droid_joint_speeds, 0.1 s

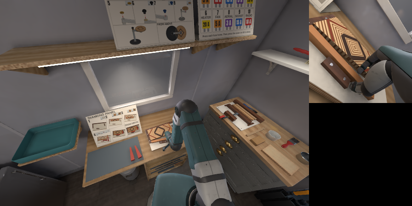R joints -21 64 124 -55 -9, 481 172 42, 20 -2 -98, 87 46 17, 14, tips 15 27 124, 16 68 125, 6 44 72. Torso joints 838. Base. Camera 20 191 942, 69 15 -70, 21 -98 0

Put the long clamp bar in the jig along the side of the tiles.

[0.00, 0.35, 0.07, -1.10, -0.04, 0.90, 0.000, -0.009, 0.000, 0.000, 0.000, 0.000, 0.000, 0.000, 0.000, 0.000, 0.000, 0.000, 0.00]
